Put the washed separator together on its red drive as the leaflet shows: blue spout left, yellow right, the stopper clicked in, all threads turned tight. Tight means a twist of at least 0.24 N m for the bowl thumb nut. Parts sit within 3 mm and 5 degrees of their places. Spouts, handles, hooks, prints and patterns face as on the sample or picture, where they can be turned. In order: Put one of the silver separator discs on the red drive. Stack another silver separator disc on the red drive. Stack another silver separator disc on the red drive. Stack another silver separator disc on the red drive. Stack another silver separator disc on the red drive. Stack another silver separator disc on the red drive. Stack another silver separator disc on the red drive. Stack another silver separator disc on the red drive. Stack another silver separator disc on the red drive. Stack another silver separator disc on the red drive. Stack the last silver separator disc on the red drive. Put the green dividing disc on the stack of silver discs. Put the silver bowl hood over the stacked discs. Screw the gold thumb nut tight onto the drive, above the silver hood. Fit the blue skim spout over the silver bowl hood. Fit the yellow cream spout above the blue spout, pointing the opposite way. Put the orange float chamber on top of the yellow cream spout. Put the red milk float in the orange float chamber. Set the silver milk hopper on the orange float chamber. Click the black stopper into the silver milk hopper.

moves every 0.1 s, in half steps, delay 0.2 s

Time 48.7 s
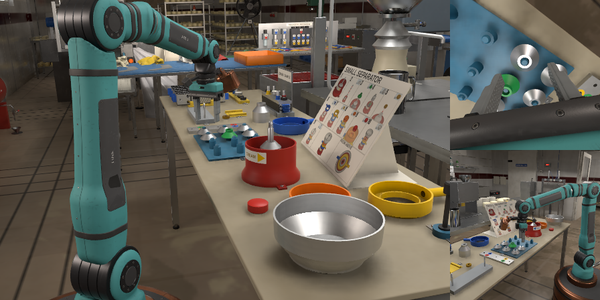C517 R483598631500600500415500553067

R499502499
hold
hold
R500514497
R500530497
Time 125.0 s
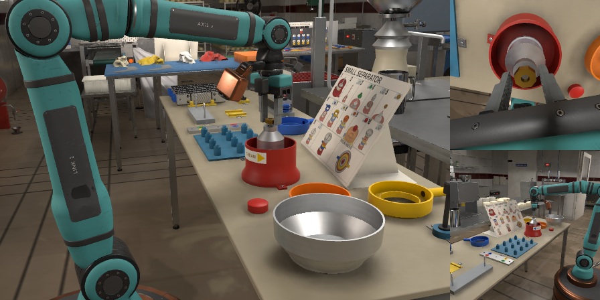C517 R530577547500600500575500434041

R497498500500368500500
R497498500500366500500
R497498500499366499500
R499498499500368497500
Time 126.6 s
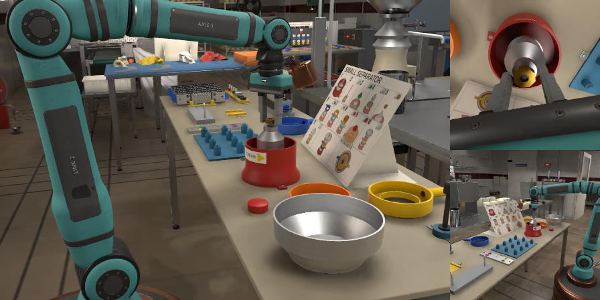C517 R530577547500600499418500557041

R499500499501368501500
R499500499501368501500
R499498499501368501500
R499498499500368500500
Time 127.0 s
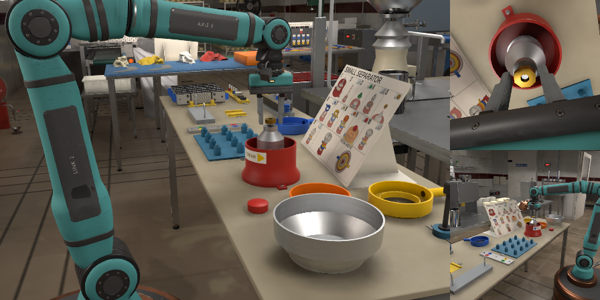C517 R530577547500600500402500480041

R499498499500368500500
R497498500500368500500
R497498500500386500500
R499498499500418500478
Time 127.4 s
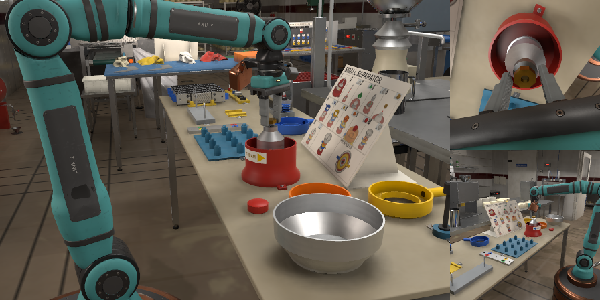C517 R530577547500600500447500415041

R500498500500452500500
hold
hold
hold
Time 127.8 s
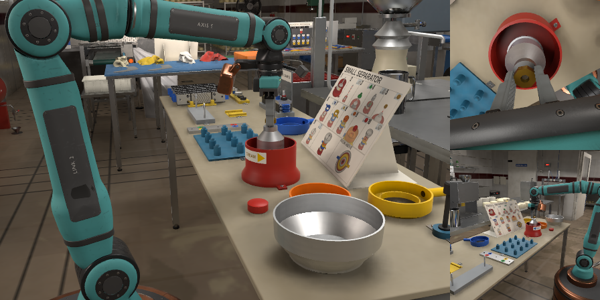C517 R530577547500600501483501401029

R499498499500528500500
R499498499500572500500
R499498499500610500500
R499498499500626500500
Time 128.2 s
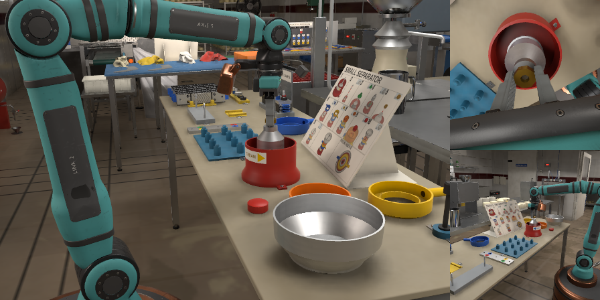C517 R530577547500600500468500405029

R499498499500630500500
R499498499500630500500
R499498499500632500500
R499498499500632500500
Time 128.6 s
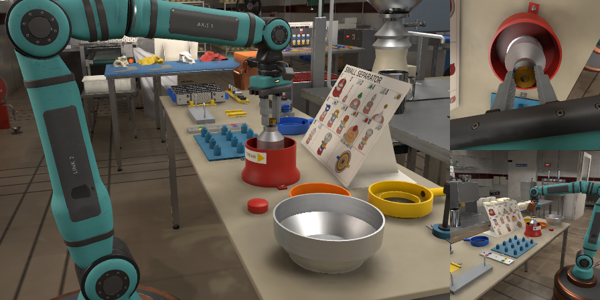C517 R530577547500600500411500455029

R499498499500632500500
R499498499500630500500
R499498499500630500500
R499498499500632500500
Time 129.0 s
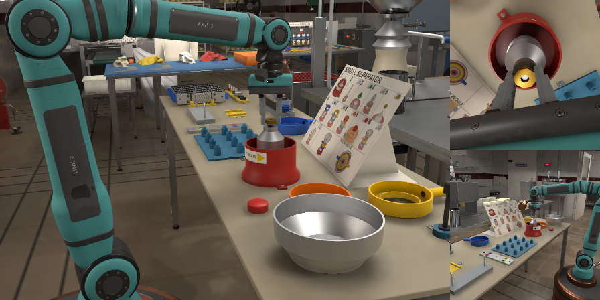C517 R530578547500600500406500534029

R499498499500632500500
R499498499500632500500
R499498499500630500500
R497498500500630500500
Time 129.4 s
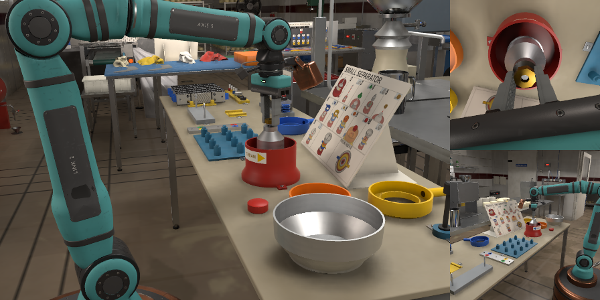C517 R530578547500600500459500591029

R497498500500630500500
R497498500500632500500
R497498500500632500500
R499498499500632500500
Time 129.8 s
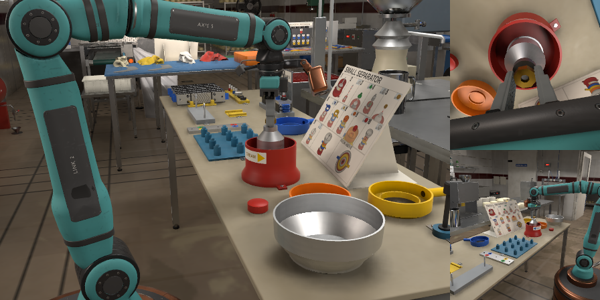C517 R530578547500600500537500593029

R499498499500630500500
R499498499500630500500
R497498500500632500500
R499498501500632500500
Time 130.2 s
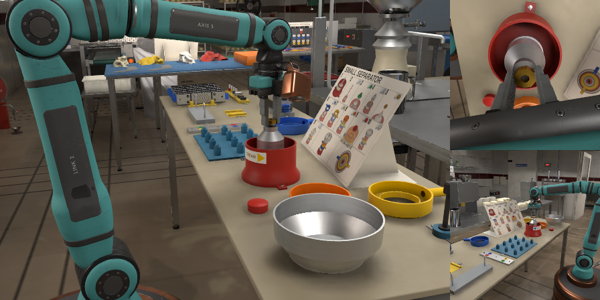C517 R530578547500600500593500537029

R499498501500632500500
R499498501501630499500
R500498500501630499500
R500498500501614499500
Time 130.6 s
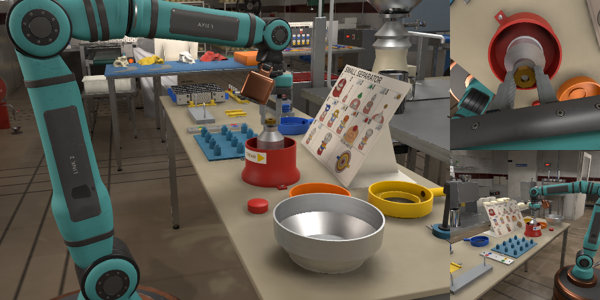C517 R530578547500600500591500459029

R500498500500574500500
hold
hold
hold
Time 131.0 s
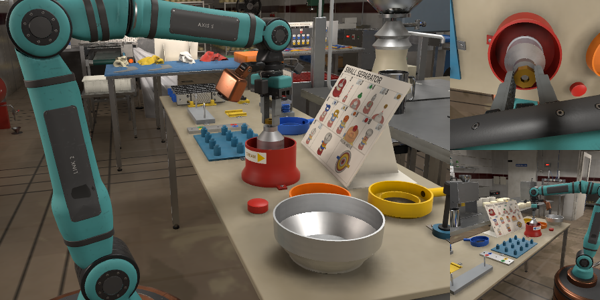C517 R530578547500600500559500419029

hold
R499498499500500500500
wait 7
R499498499500500500512
hold
hold
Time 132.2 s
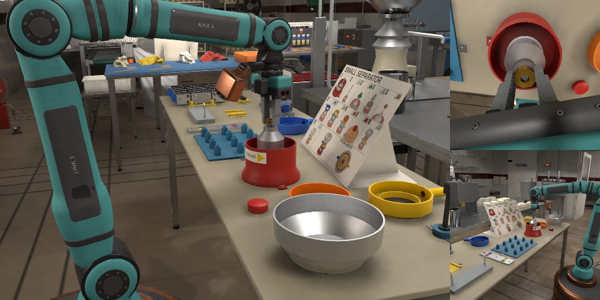C517 R530578547500600500558500418029

hold
R497498500500496500500
R497498500501462499500
R499498501501422499500
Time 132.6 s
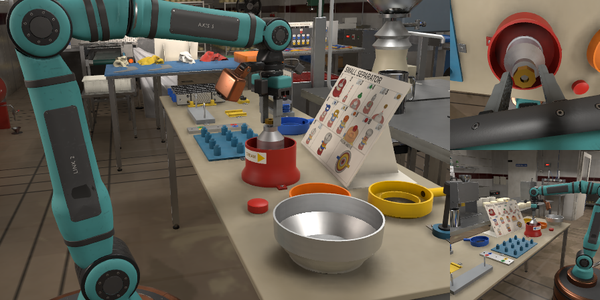C517 R530578546500600500558500419041

R500498500501390499500
R500498500500376500500
R499498499500370500500
R497498500500368500500
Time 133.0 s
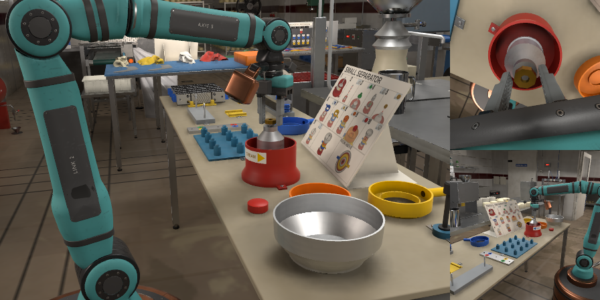C517 R530578547500600500593500463041

R497496500499366499500
R499496499499366499500
R499498499501368499500
R499498499500368500500
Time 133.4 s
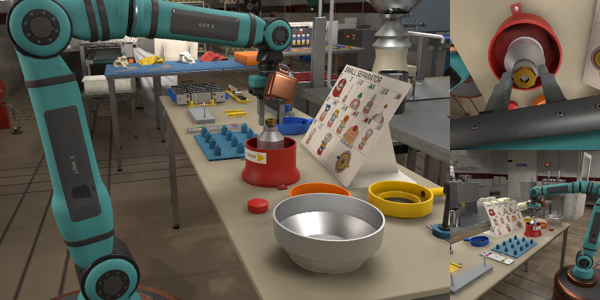C517 R530578547500600500591500542041

R497498500501368499500
R497498500501368499500
R499498499501368499500
R499498499500368500500
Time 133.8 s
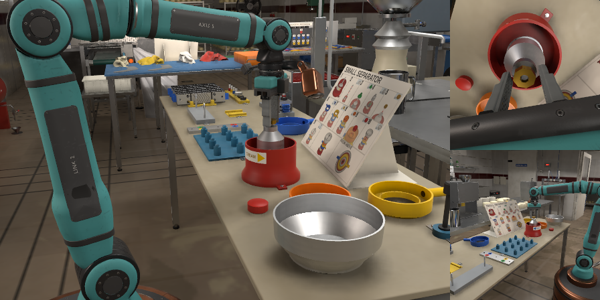C517 R530578547500600500532500595041

R499496499500368500500
R499496499500368500500
R499498499501368499500
R499498499501366499500
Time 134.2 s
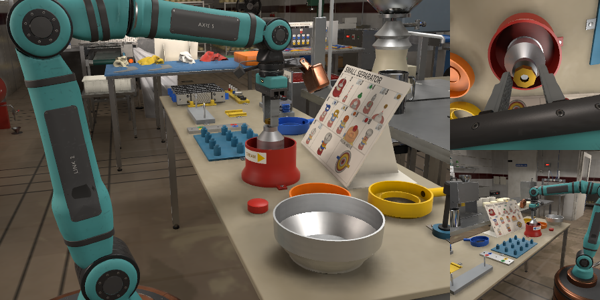C517 R530578547500600500453500588041

R497498500500366500500
R499498499500368500500
R499498499500368500500
R499498499501368501500
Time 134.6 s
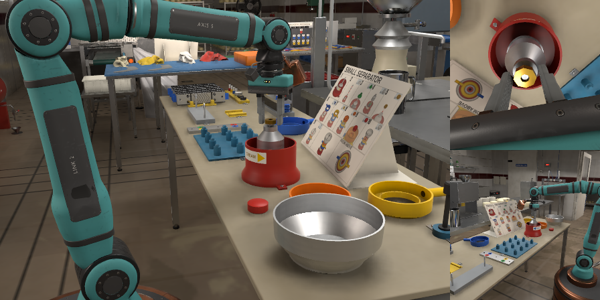C517 R530578547500600500403500526041

R497496500500368500500
R499498499500368500500
R499498499500368500500
R499498499499368501500
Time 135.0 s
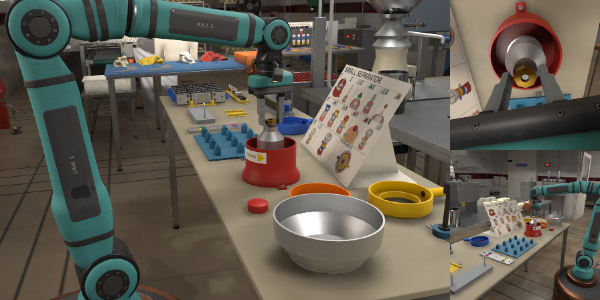C517 R530578547501600500415501448041

R497498500499380501500
R497498500499408501500
R499498499500442500478
R500498500500472500500
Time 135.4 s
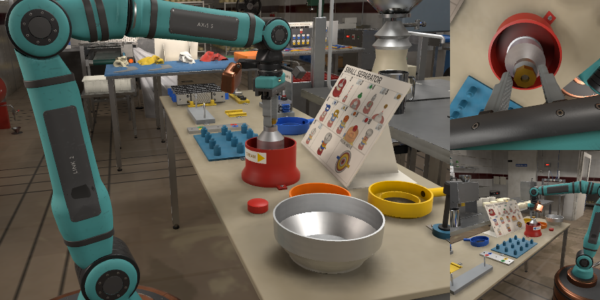C517 R530578547500600500471500404041

hold
R500498500500498500500
R500498500500516500500
R500498500500558500500
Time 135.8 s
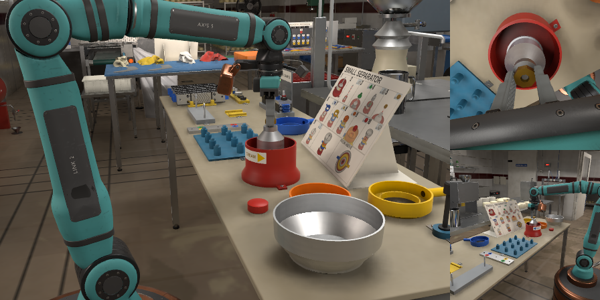C517 R530578547500600500484500401029

R499498499500600500500
R499498499500624500500
R499498499500632500500
R499498499500632500500
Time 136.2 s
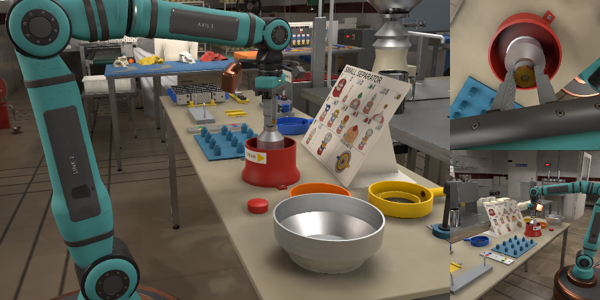C517 R530578547500600500440500420029

R499498499500632500500
R499498499500630500500
R499498499500630500500
R499498499500630500500
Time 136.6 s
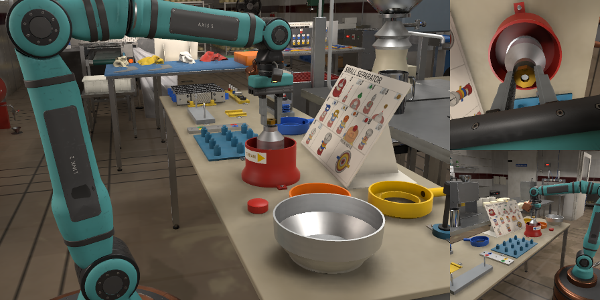C517 R530578547500600500401500488029

R499498499500632500500
R499498499500632500500
R499498499500632500500
R499498499500630500500
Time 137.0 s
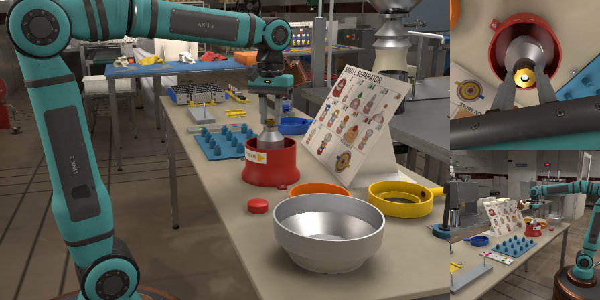C517 R530578547500600500423500564029

R499498499500630500500
R499498499500632500500
R499498499500632500500
R497498500500632500500
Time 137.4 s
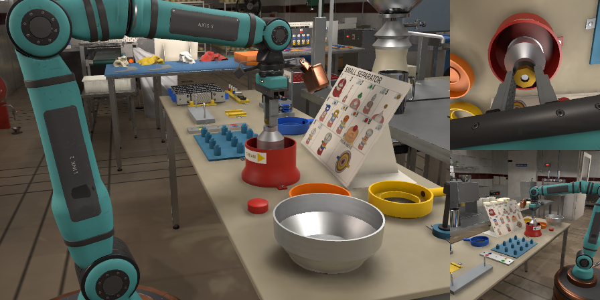C517 R530578547500600500492500600029

R497498500500630500500
R497498500500630500500
R499498499500630500500
R499498499500632500500
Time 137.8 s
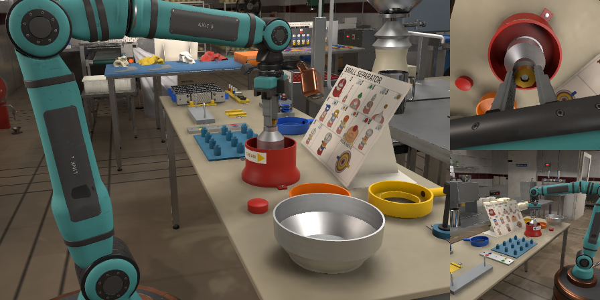C517 R530578547500600500566500575029

R499498499500632500500
R497498500500632500500
R499498501500630500500
R499498501500630500500
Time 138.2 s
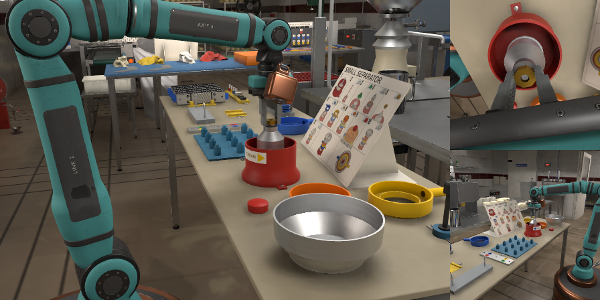C517 R530578547500600500600500504029

R500498500500632500500
R500498500500624500500
R500498500500586500500
R500498500500544500500
